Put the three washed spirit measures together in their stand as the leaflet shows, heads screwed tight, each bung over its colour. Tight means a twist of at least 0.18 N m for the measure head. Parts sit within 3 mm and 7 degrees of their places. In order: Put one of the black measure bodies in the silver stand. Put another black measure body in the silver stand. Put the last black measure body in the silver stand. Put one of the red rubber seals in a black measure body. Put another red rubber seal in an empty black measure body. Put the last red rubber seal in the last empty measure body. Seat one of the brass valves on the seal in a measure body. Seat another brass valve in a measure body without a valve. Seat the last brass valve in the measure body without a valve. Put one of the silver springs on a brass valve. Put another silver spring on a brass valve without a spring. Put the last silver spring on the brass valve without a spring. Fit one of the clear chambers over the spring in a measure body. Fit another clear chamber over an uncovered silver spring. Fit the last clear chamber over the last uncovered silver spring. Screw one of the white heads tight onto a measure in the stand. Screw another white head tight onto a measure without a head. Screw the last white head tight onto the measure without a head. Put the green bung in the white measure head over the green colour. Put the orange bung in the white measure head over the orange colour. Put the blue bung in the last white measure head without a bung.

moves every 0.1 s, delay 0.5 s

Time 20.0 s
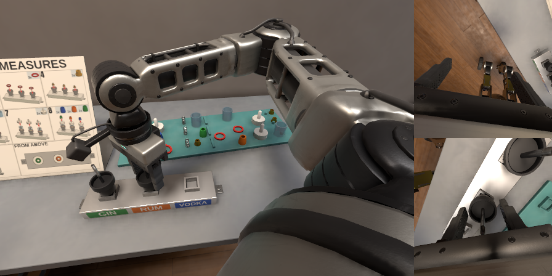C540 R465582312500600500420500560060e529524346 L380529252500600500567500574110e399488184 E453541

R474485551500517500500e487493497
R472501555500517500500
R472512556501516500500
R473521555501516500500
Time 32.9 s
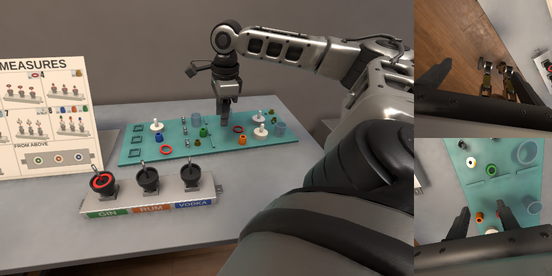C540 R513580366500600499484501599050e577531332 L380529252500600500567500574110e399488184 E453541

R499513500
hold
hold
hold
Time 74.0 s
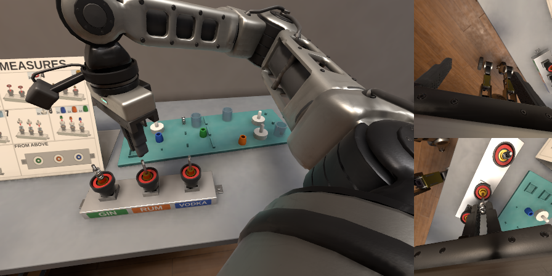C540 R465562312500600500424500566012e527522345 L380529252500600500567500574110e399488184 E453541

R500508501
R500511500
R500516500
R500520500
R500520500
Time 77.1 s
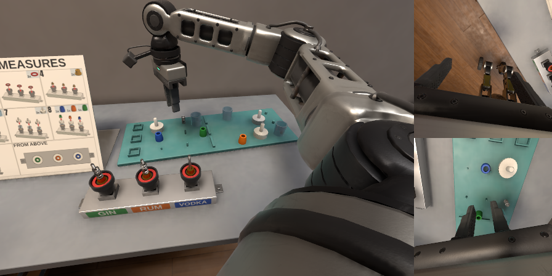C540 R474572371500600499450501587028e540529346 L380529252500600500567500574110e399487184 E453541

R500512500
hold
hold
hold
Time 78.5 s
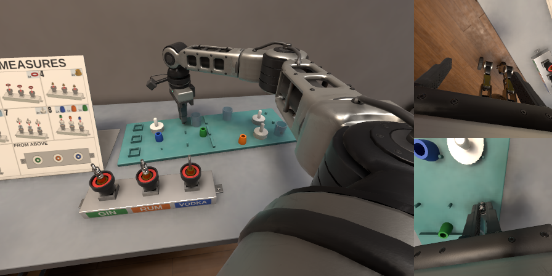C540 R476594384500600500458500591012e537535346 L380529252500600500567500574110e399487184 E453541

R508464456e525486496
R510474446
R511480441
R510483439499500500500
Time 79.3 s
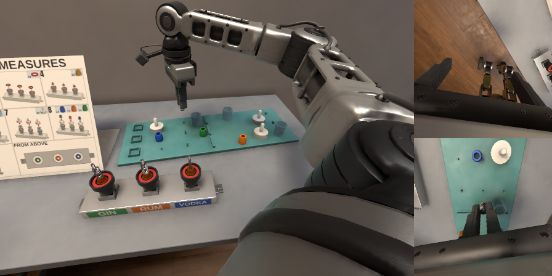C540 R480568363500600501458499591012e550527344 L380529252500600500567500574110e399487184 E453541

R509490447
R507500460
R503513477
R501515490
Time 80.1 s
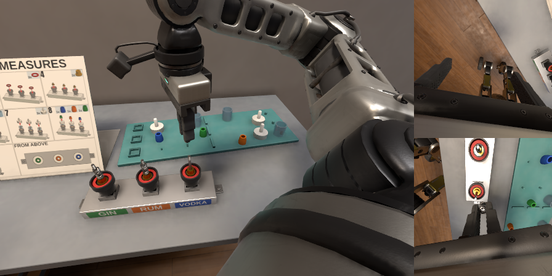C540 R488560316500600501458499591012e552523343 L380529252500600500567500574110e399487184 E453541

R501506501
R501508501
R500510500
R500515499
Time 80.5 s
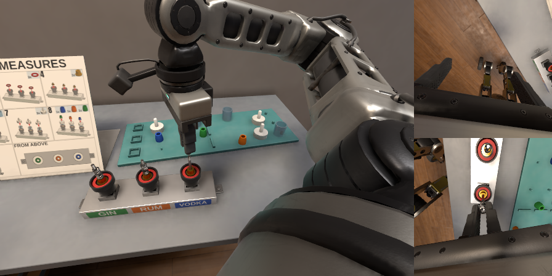C540 R488562315500600500458500591012e552524343 L380529252500600500567500574110e399487184 E453541

R500520500
R500520500
R500517500500500500512
R500510500
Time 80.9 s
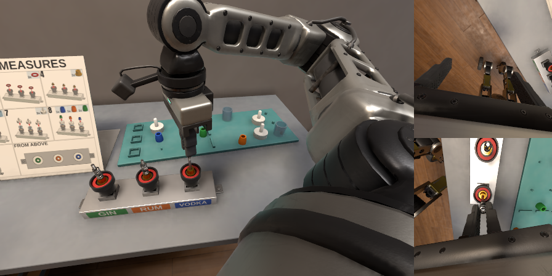C540 R488566315500600500458500591012e553525343 L380529252500600500567500574110e399487184 E453541

R500503500
hold
hold
hold
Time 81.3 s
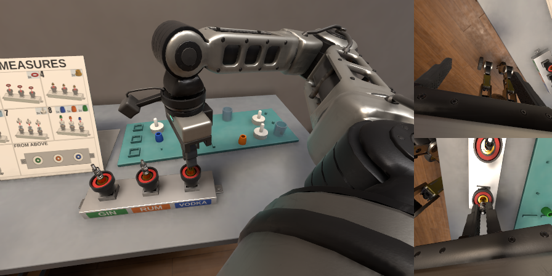C540 R488574315500600500458500591024e554528343 L380529252500600500567500574110e399487184 E453541

R500487501
R500473503500500500527
R500462511
R500459523e502486498
R499473539
R499493552
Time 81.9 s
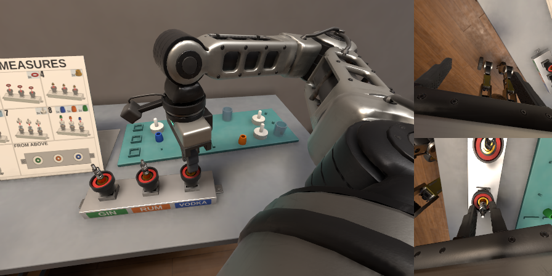C540 R489574315500600500458500591024e554528343 L380529252500600500567500574110e399487184 E453541

R500510558
R500519559
R500523559
R500524560
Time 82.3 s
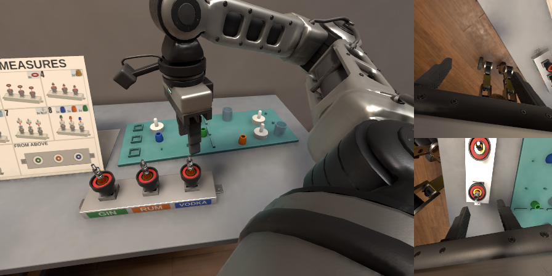C540 R488557325500600500458500591051e555524343 L380529252500600500567500574110e399488184 E453541

R500524560
R500525559
R499531553e485505504
R499536545e484505504
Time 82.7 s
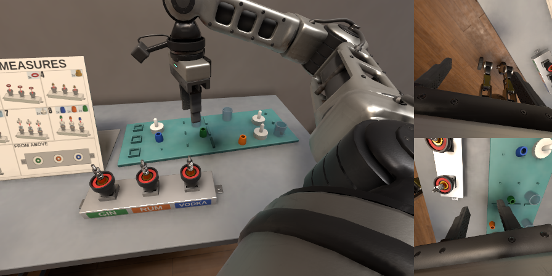C540 R488562347500600499458501591051e557527342 L380529252500600500567500574110e399488184 E453541

R500534529
R501529513
R500517503
R500506500
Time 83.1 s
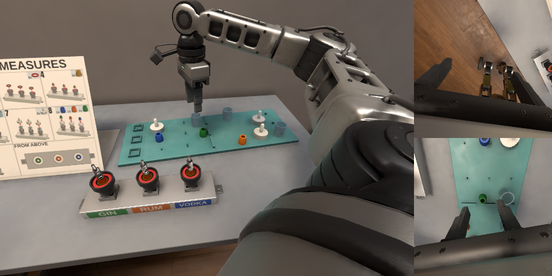C540 R488575375500600499458501591051e551530344 L380529252500600500567500574110e399488184 E453541

hold
hold
hold
R500507500
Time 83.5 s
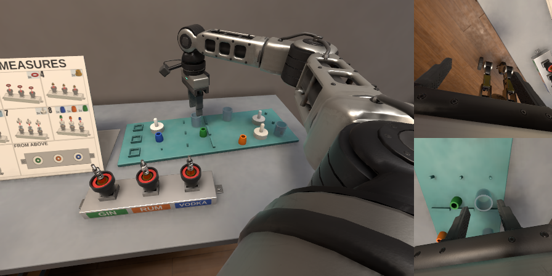C540 R488586383500600499458501591051e548533345 L380529252500600500567500574110e399488184 E453541

R500513500
R500515501
R499512501
R500507500
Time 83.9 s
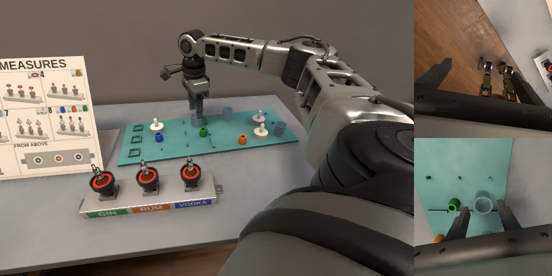C540 R488586383500600500458500591051e549533345 L380529252500600500567500574110e399488184 E453541

hold
hold
hold
R500500500500500500482
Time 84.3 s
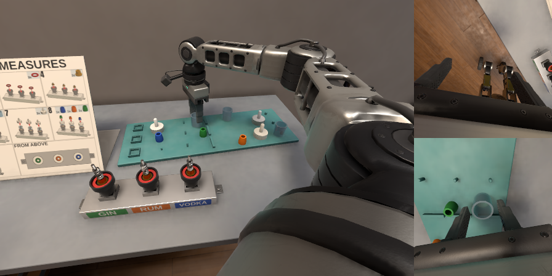C540 R488592383500600500458500591051e548534345 L380529252500600500567500574110e399488184 E453541

hold
hold
hold
R499493499
R499481498
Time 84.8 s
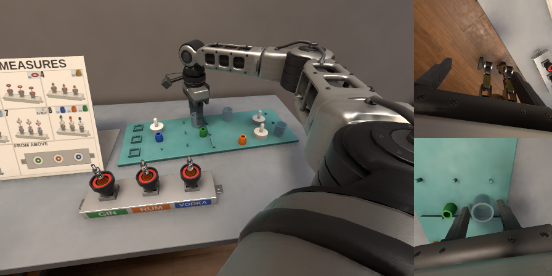C540 R488592383500600500458500591049e548535345 L380529252500600500567500574110e399488184 E453541

R494471490
R485466477
R476468464
R471476454e491490501
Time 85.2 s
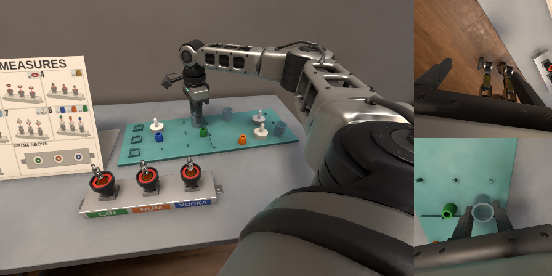C540 R487590383500600500458500591036e548534345 L380529252500600500567500574110e399488184 E453541

R469482449
R468484449
R468484449
R468484448
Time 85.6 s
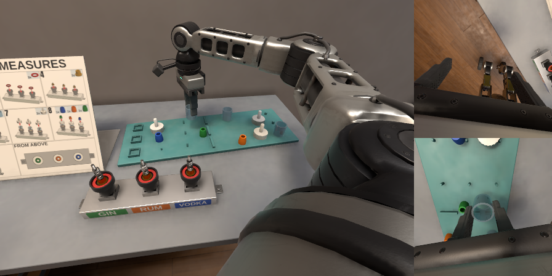C540 R481578374500600500458500591036e547531345 L380529252500600500567500574110e399488184 E453541

R467484448e467490500
R467484449e462486497
R468484449
R468484449
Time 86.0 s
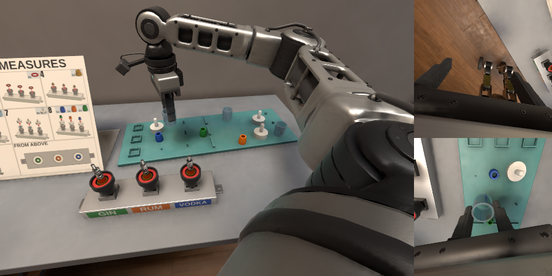C540 R468570351500600500458500591036e538527346 L380529252500600500567500574110e399487184 E453541

R470485452
R474488458
R481499470
R490516484e490503497
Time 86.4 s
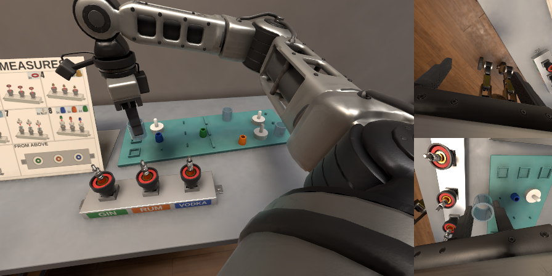C540 R452562325500600500458500591036e522522345 L380529252500600500567500574110e399487184 E453541

R497528495
R499529499
R500522500
R500510500
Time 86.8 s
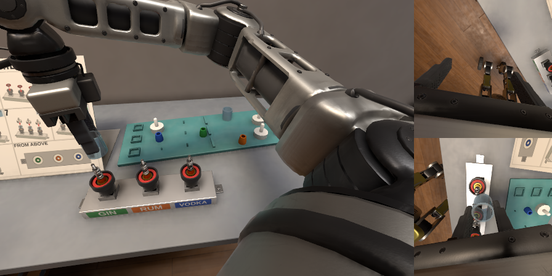C540 R442558310500600500458500591036e506519340 L380529252500600500567500574110e399487184 E453541

hold
hold
R501502501
R501505501
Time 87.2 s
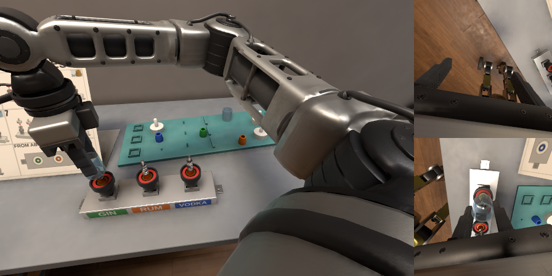C540 R441570309500600500458500591036e505524340 L380529252500600500567500574110e399488184 E453541

R501508501
R500510500
R500508500
R500505500500500500512
hold
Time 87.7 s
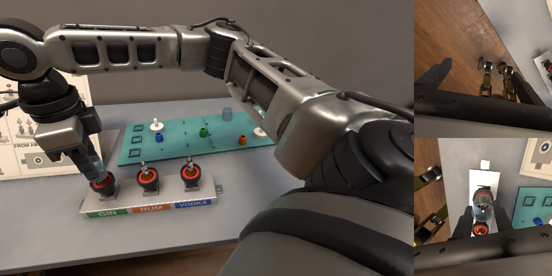C540 R442571309500600500458500591036e506525340 L380529252500600500567500574110e399488184 E453541

hold
hold
R500487500
R502473502500500500503
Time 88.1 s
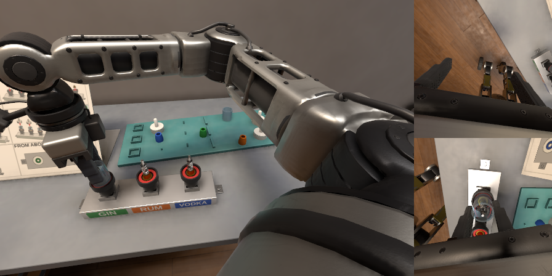C540 R442575309500600500458500591041e506527341 L380529252500600500567500574110e399488184 E453541

R508460509
R516456518
R527467530e531485507
R536485540500500500500e544489509
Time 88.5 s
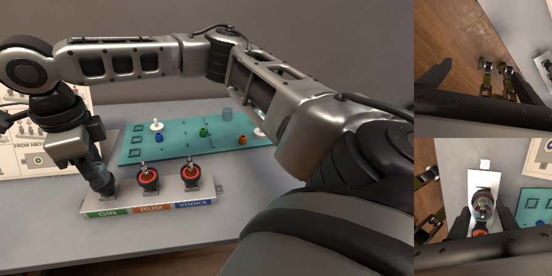C540 R442573309500600500458500591048e506526341 L380529252500600500567500574110e399488184 E453541

R540500545e552498509
R541510545e551505506
R541514545
R540514546
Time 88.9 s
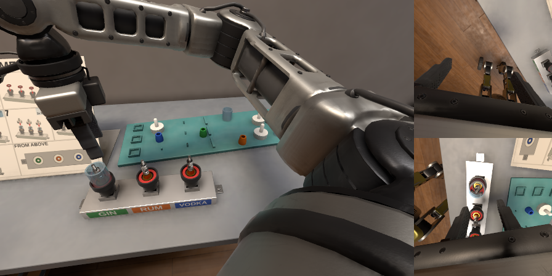C540 R449556317500600500458500591051e514519342 L380529252500600500567500574110e399488184 E453541

R540514546
R541514545
R541514546
R541514546
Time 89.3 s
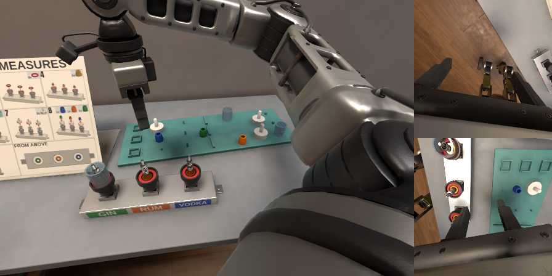C540 R469560339500600500458500591051e537520345 L380529252500600500567500574110e399488184 E453541

R540514545
R540514545
R541514546e516502493
R540515545e512501495
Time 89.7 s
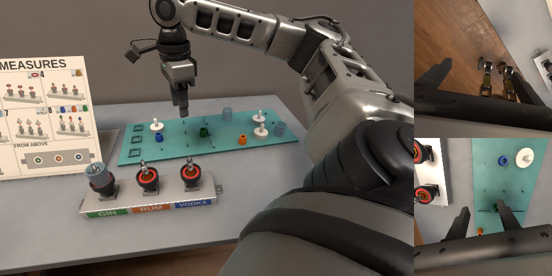C540 R484565357500600499458500591051e554526343 L380529252500600500567500574110e399488184 E453541

R536520541
R531527535
R519529522
R507526509
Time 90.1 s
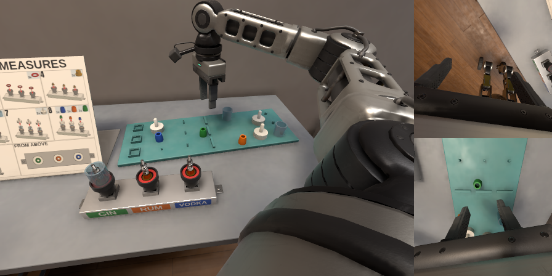C540 R503571378500600499458501591051e563529340 L380529252500600500567500574110e399488184 E453541

R501515502
hold
R499500500
hold
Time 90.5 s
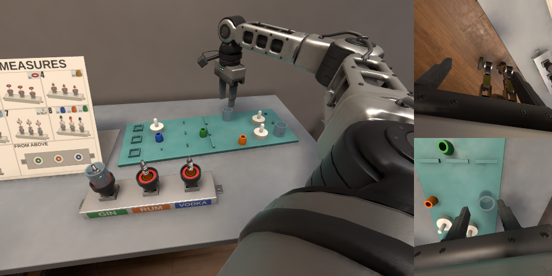C540 R516582392500600499458501591051e565531339 L380529252500600500567500574110e399488184 E453541

R499501500
R499506500
R498512500
R499514500
R500513499
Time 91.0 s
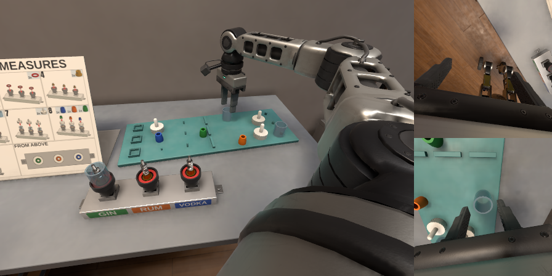C540 R516586393500600500458500591051e565532339 L380529252500600500567500574110e399488184 E453541

R500508499
hold
hold
R500499500500500500482
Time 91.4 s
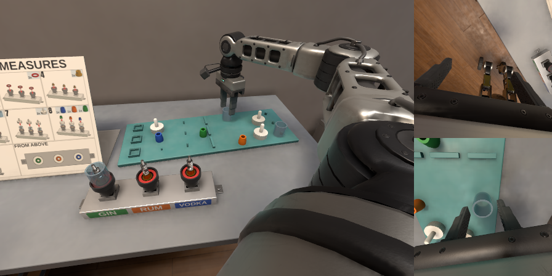C540 R516590393500600500458500591051e564533340 L380529252500600500567500574110e399488184 E453541

hold
hold
hold
R500498500
R499487499
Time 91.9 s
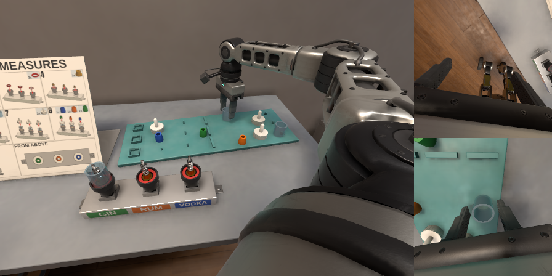C540 R516593393500600500458500591051e564533340 L380529252500600500567500574110e399488184 E453541

R496474495
R488467481
R478466466
R471473455
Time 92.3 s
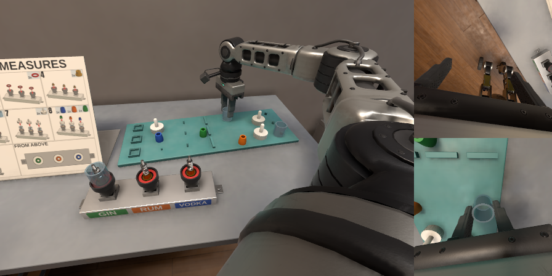C540 R516591392500600500458500591036e564533339 L380529252500600500567500574110e399488184 E453541

R467481448
R465484445
R465484445e487493505
R465484445
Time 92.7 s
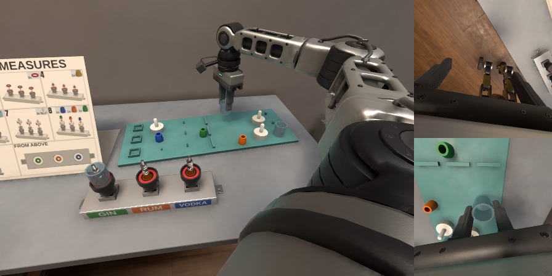C540 R509577382500600501458499591036e566531339 L380529252500600500567500574110e399488184 E453541

R465484444
R465485444
R465485445
R464485445e458485508
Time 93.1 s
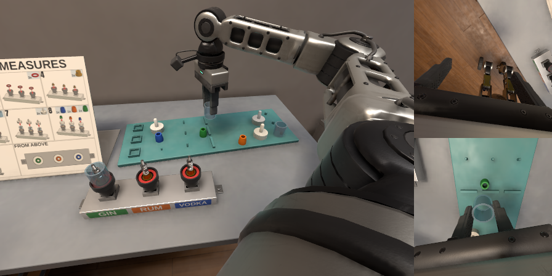C540 R496571361500600501458499591036e563529340 L380529252500600500567500574110e399488184 E453541

R464484446
R468485449
R473491456
R482506471
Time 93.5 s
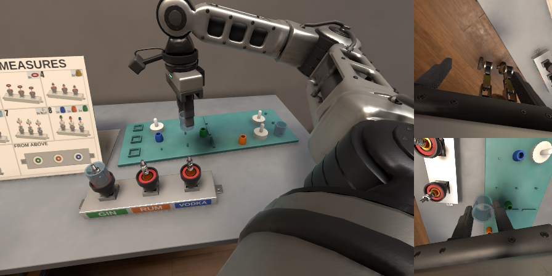C540 R481564337500600501458500591036e550526344 L380529252500600500567500574110e399487184 E453541

R491522486
R497530496
R499528500
R500517500
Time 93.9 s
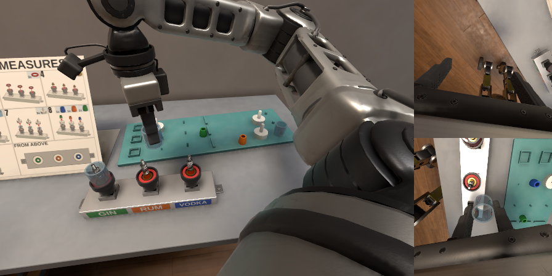C540 R466558314500600501458500591036e531519345 L380529252500600500567500574110e399487184 E453541

hold
hold
R500500500
hold
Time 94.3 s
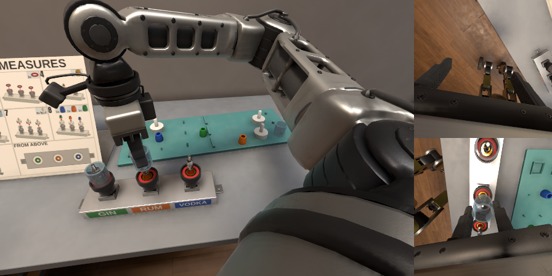C540 R465569312500600500458500591036e528524345 L380529252500600500567500574110e399487184 E453541

R500502500e501497500
R499505499
R499509500
R500511500
R501509500
R500505500500500500512
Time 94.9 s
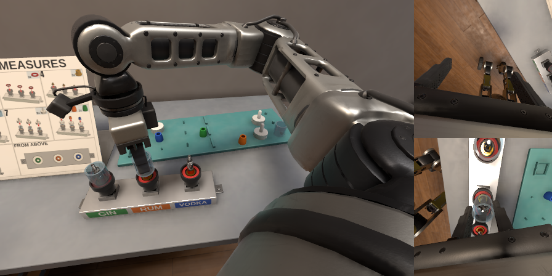C540 R465570312500600500458500591036e528524346 L380529252500600500567500574110e399487184 E453541

hold
hold
hold
hold
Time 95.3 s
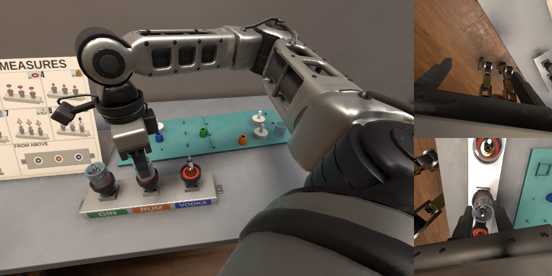C540 R465574312500600500458500591036e528526346 L380529252500600500567500574110e399488184 E453541

hold
R501486500
R504472503500500500503
R515466513
R527469524500501500500
R539484535
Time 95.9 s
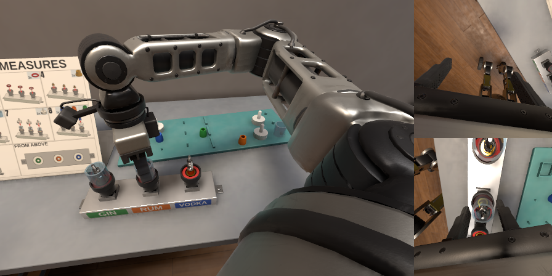C540 R465575312500600500458500591048e528526346 L380529252500600500567500574110e399488184 E453541

R547501542500501500500
R550509543
R551511542500501499500
R552511540501502499500
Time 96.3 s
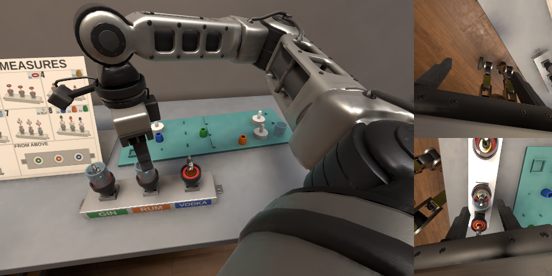C540 R469563316500600500458500591051e536522346 L380529252500600500567500574110e399488184 E453541

R554511538
R556511536
R557511534500501500500
R558511531e536507469
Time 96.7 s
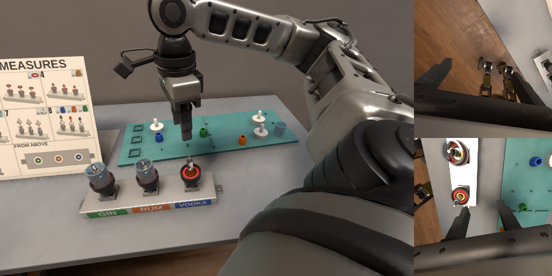C540 R492564336500600499459500591051e562528340 L380529252500600500567500574110e399488184 E453541

R559511528501501499500e529508470 Le500502501
R560510527501501499500e523506472
R560511525500501500500e520504474
R557518522500501500500e516503477
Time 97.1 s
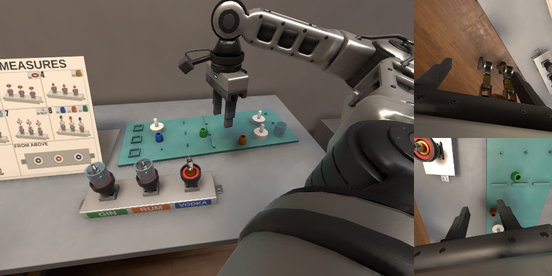C540 R514568350500600500461500592051e583531328 L380529252500600500567500574110e399488184 E453541

R550524519e512503481
R531527513501501499500e506502490
R513526506
R503516502
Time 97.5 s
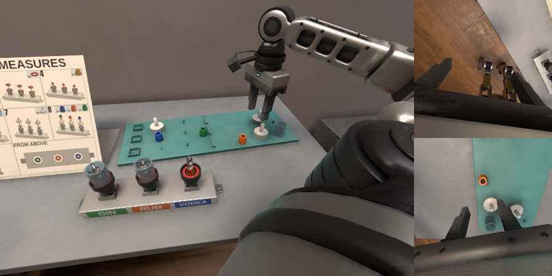C540 R543574364499600499463500593051e594534315 L380529252500600500567500574110e399488184 E453541

hold
hold
R499500500
R499501500
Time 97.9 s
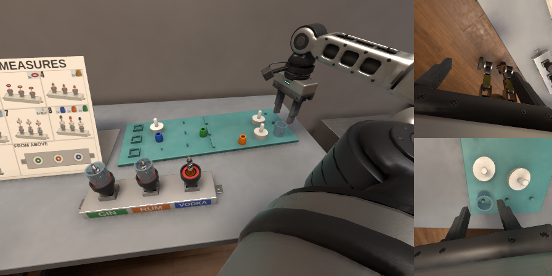C540 R558583370500600500464500593051e598534310 L380529252500600500567500574110e399488184 E453541

R499507500
R499512500
R499513501
R500512500
R500508500
